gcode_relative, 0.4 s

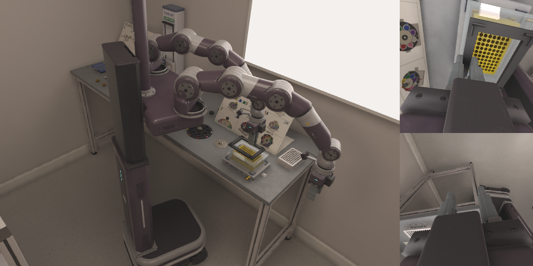R 422 -584 119, 0 0 -100, -95 -31 0, 42. L 397 -201 114, 0 1 -100, -95 -31 -1, 15. Base. Camera -401 -1098 1014, 39 70 -59, 89 -46 4

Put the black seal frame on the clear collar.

T2 G91 G1 X4.2 Y-9.6 Z-8.5 A2.7 B-2.7 C0.4 S0.0
